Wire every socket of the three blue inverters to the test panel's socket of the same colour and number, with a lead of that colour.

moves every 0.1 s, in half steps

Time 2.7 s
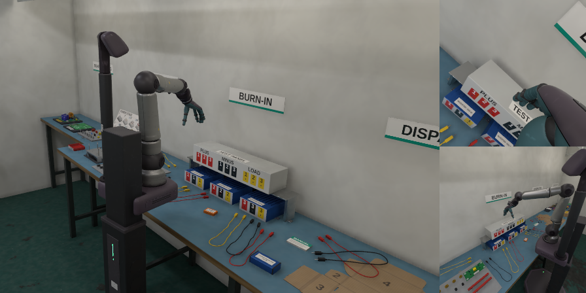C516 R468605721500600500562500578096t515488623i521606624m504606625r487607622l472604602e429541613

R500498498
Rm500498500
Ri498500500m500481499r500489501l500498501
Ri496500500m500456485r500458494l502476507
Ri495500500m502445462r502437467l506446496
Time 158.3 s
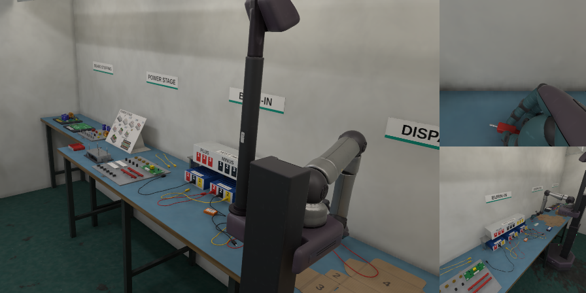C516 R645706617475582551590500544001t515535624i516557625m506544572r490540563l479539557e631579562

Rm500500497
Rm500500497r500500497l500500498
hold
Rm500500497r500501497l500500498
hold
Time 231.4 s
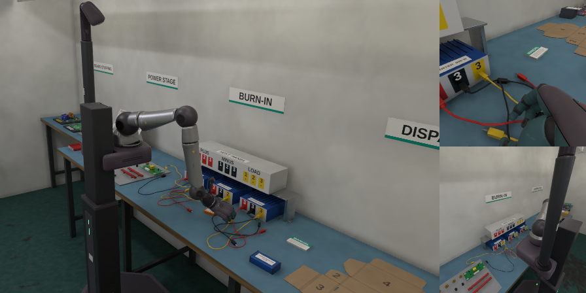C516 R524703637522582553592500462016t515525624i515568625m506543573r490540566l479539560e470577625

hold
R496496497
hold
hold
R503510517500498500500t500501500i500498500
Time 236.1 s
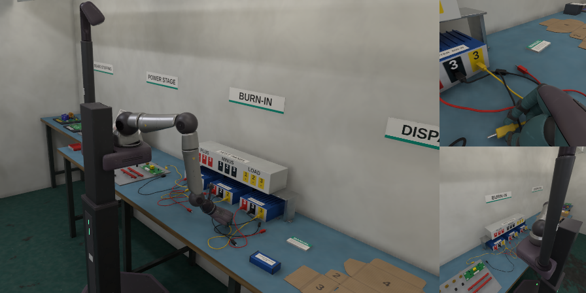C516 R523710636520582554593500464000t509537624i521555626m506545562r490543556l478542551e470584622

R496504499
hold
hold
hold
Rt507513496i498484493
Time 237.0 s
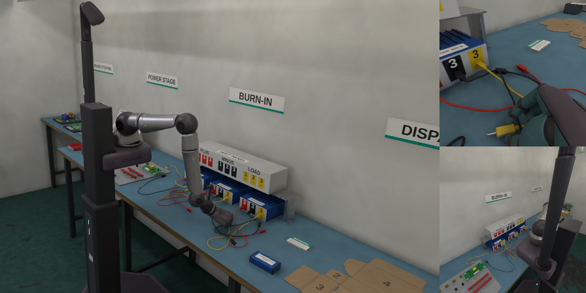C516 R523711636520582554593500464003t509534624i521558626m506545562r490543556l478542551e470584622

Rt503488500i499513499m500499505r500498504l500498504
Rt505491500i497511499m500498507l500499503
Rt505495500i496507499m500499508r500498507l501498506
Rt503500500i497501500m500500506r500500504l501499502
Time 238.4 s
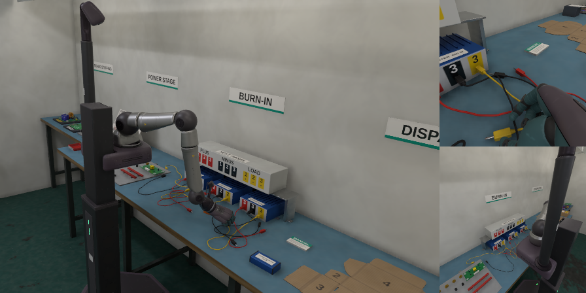C516 R523706634521582554593500464015t515526624i515568626m506543574r490541566l479539560e469581622

R485464469500502500500
R485474469
R489484480
hold
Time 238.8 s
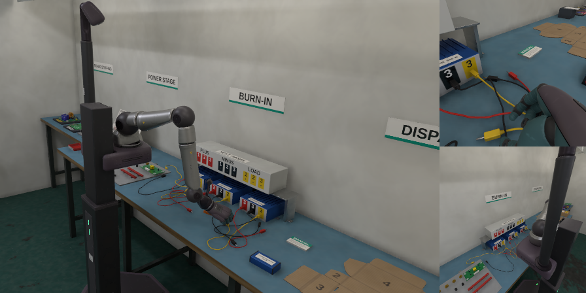C516 R521702630521582553593500463015t515526624i515568626m506543574r490541566l479539560e467576620

R496496497
hold
hold
R501502504500490500500t500503499i500496499l500500499
R505504509498478498500t501508498i501491498m500500499r500500499l500501498
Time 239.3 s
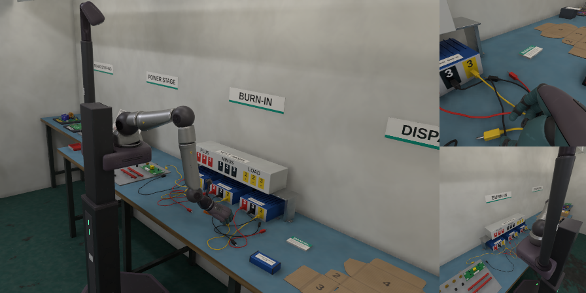C516 R521702630520582554594500466012t515527624i515566625m506543574r490541566l479539559e467576620

R508508515498466498500t500503499i500496499m500501500r500499500l500500499
R509510518500460498500t501507499i501493499m500500498r500500498l500500499
R509512522500456500500t500495501i500504501m500500501r500500501l500500501
R511512520500454500500t500502500i500497500m499500500r499500500l501500500
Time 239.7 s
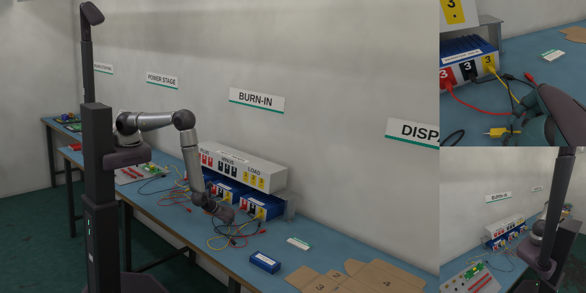C516 R522704633508582557599499488007t515531623i516562625m507543573r490540565l479539559e468580620

R511514522500452500500t499496501i499505501m500500502r500500501l500500501
R509518520500454500500m500500501r500500501
R507524519500460500500t500497501
R504530515498468500500
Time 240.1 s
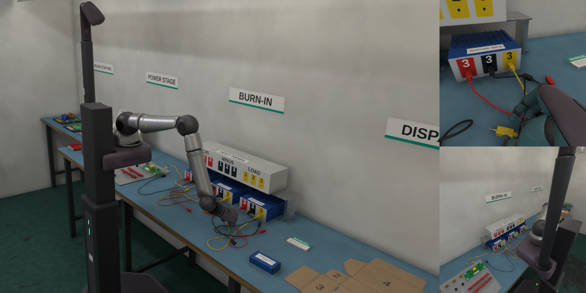C516 R523707636493582557599499513011t515528624i515565625m506543574r490540566l478539559e471587623

R502532511500478500500
R499528504
R500518502500496500500
hold
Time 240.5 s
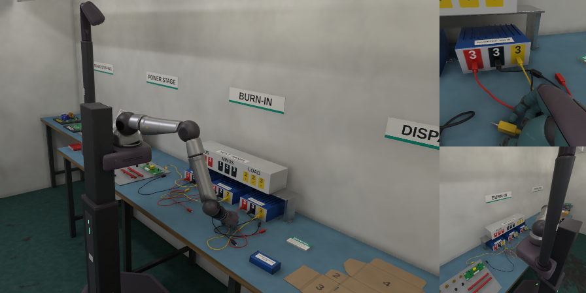C516 R524712637488582556598500521012t515528624i515565625m506543574r490540566l478539560e473593625

hold
hold
R498498500t499506500i500496500
R498496500
Ri500496500
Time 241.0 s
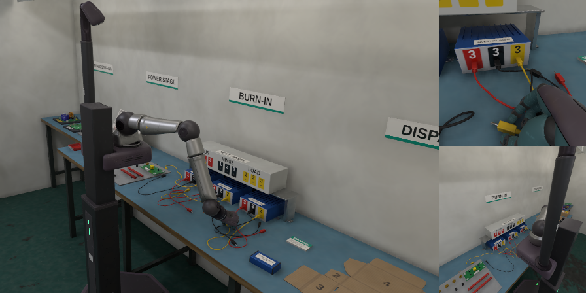C516 R524712637488582556598500520006t515532624i515562625m506543574r490540566l478539560e473593625

R498496502t500505500i501495500
Rt500504500
R498494502t500504500i500495500
R498482500t500504499i500496499
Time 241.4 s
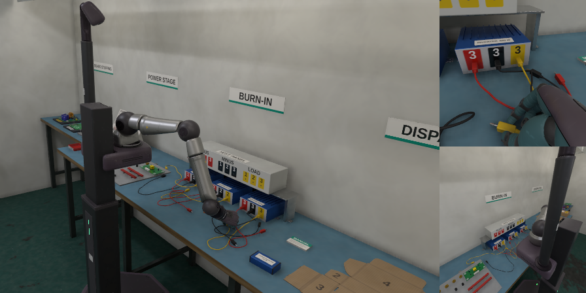C516 R523711637489582556598500520002t515535625i515560626m506543574r490540566l478539560e473593625

R498468500t501510496i501490496m500500498r500500498l501500498
R498456500t502516494i503484494m500500497r500500497
R498454502t502517494i503484494m500500497l501500497
R498464500t502517494i503484494m500500497r500500497
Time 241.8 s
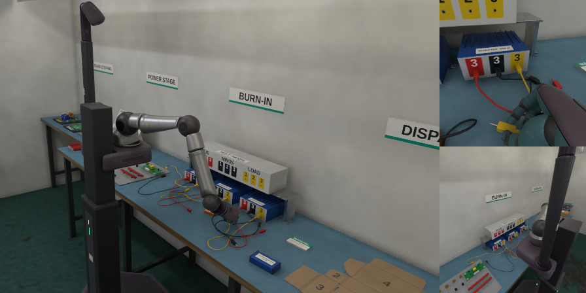C516 R524705637489582556598500520000t515536624i516558625m506544571r490540563l479539557e472587626

Rm500500497r500500497l501500497
R498492500m500500497r500500497
Rm500500497r500500497l500500498
Rm500500497r500500497l500500498
hold
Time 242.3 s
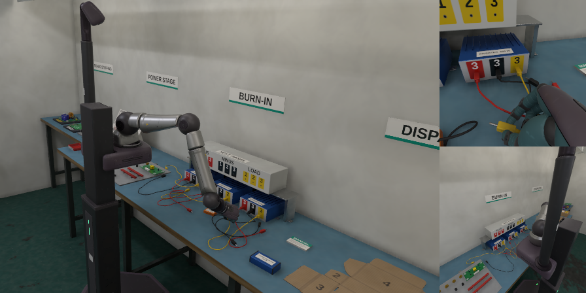C516 R524704637489582556598500520000t515536624i516558625m507544567r491540559l479539554e472585626

R500486502500504500500m500500497r500501498l500501498
R503462507500512500500
R512432512498526500500e485422506
R523406520496542499500m500501498r499501499l500501499
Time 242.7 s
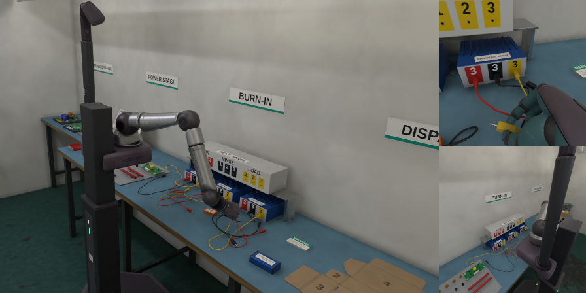C516 R525699638492582556599500514000t515536624i516558625m507544564r491541558l479540552e472580627

R530396525494558499500
R535398532494570499500
R537414536494576501500r500501499l500501499
R538432539495578503500e494418596
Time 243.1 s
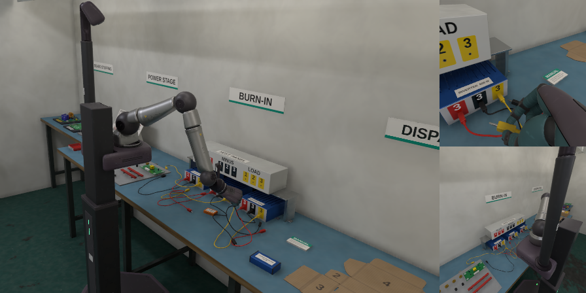C516 R532683642513584553598499478001t515536624i516558625m507545563r490542557l478541551e467560632

R542448543495578503500
R547456546495580505500
R556460554495574503500
R569466564495562503500
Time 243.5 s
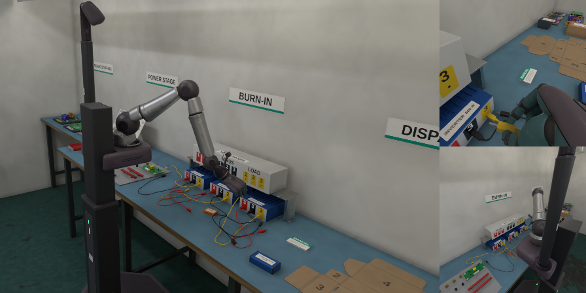C516 R540675649531586540579500438001t515536624i516558625m507545563r490542556l478542551e468551657

R574474571496544499500
R572484570498524500500
R561490561
R548494544
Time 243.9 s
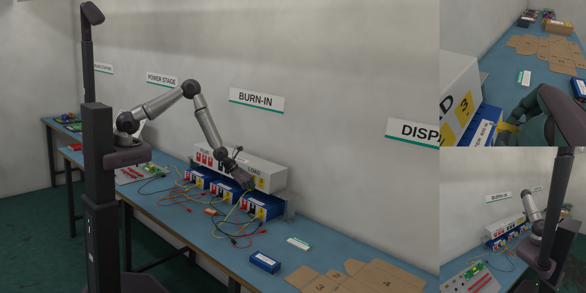C516 R552672659538587533565500424001t515536624i516558625m507545563r490542556l478542551e469554680

R532498529
hold
hold
hold
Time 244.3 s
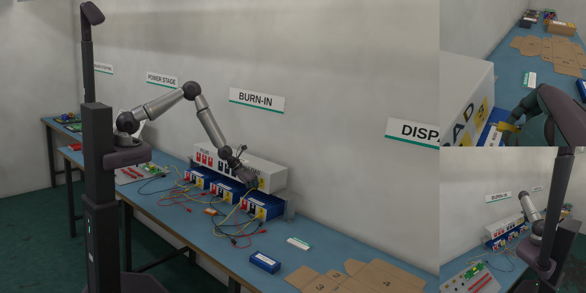C516 R556672663538587533565500424001t515536624i516558625m507545563r490542556l478542551e469557684

hold
hold
Rt503516494r500501500
hold
hold
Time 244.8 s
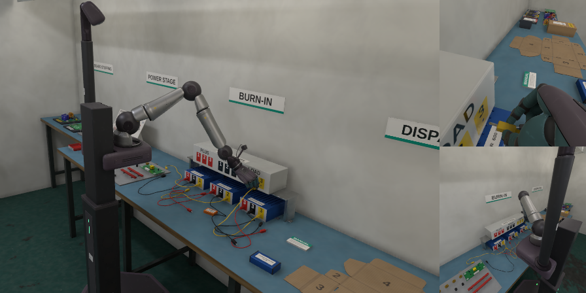C516 R556672663538587532565500424000t515536624i516558625m507545563r490543556l478542551e469557684

hold
R504498503500502500500
R509496506
R513496510
R511498510500502500500
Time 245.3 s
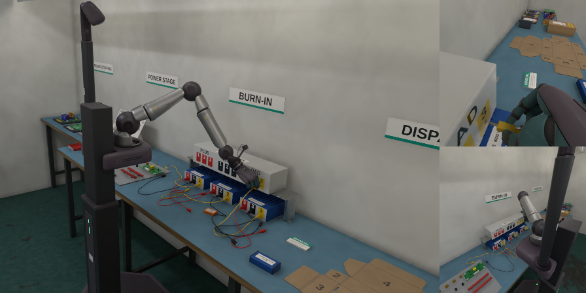C516 R558672664538587532565500424000t515536624i516558625m507545563r490543556l478542550e469558686

R509498508
R507498507
R507498507
R505498507
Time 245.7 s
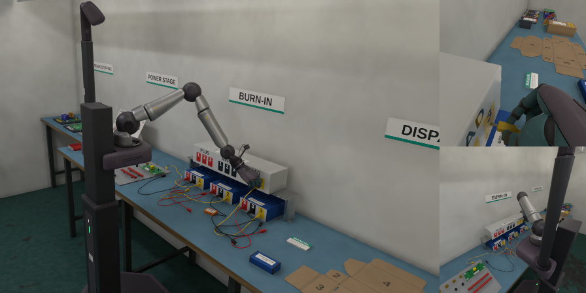C516 R559672665538587532564500423000t515536624i517558625m507545563r490543556l478542550e469559688

R505498507
R505498507
hold
R503498507
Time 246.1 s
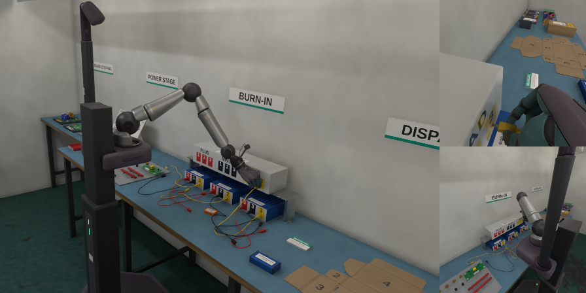C516 R560672666538587532564500423000t514536624i516559625m507545563r490543556l478542550e469559688

Rt505516495
hold
hold
Rt507525490i504475489l500500501
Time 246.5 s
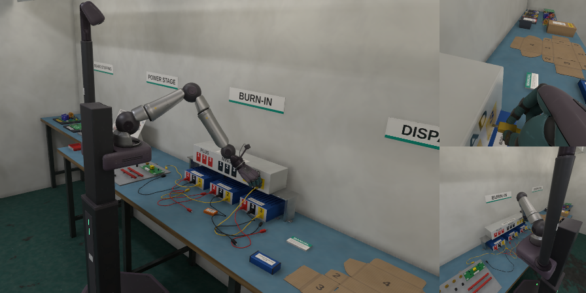C516 R560671666538587532564500423000t514537624i516559625m507545563r490543556l478542551e469559689

R503498507t508532484i506469483
R505498509500502498500i506468483
R504498511t508532484
R506498513500504498500i507467482
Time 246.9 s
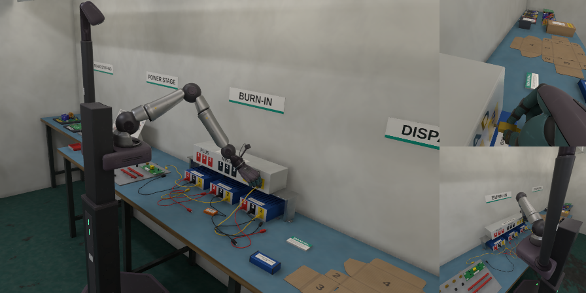C516 R561671667539587531563499423000t514537624i516558625m507545563r490543556l478542551e469560690

R506498513500506500500
R506498513502506500500
R508498515502506500500
R509498518500506498500
